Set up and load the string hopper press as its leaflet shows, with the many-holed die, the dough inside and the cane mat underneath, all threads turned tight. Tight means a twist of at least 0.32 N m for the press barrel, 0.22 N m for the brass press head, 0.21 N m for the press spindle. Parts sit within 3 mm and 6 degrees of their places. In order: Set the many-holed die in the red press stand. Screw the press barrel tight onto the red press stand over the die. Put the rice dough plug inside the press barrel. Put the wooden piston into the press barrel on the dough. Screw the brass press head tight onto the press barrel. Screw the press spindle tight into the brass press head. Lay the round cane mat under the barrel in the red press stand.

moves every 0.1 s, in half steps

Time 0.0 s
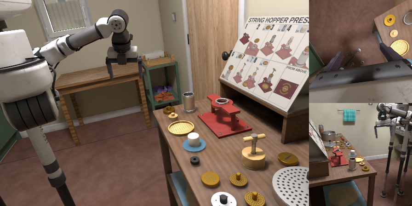C523 R463556459490595530599512497110e382525450

R500500500500500500460
R510504490501508499460e501492499
R523512472504522498460e501476496
R541522453506538497500e503456491
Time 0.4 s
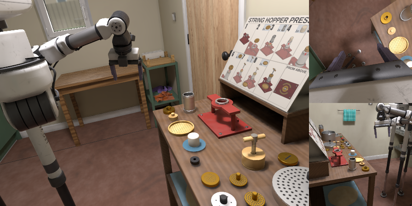C523 R466558455494594533599511487089e382523449

R556530437507552496472e507438487
R564534426507562496500e517452494
R571538419507566493500
R575538414505568491500
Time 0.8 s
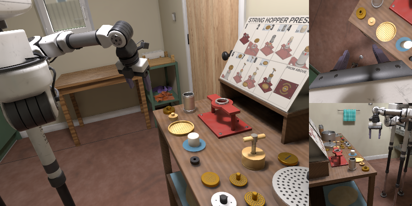C523 R480565439513592537584509447068e386515449

R575540414504568490500
R574538413504568490500
R574538410502568489500
R572538409502570489500
